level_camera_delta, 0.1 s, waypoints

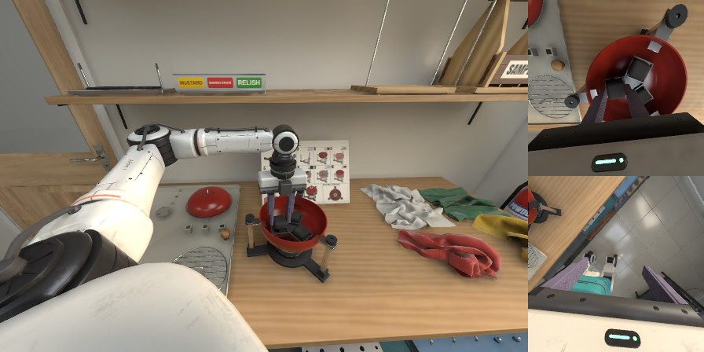R 308 129 -43, 0 100 0, 64 0 -77, 128. L 49 395 414, 0 100 0, 99 0 17, 42. Base. Head 50 30. Camera 1387, 0 50 87, 100 0 0

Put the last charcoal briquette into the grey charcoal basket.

R500500499 L498506500500500500496 B501500500 E497500
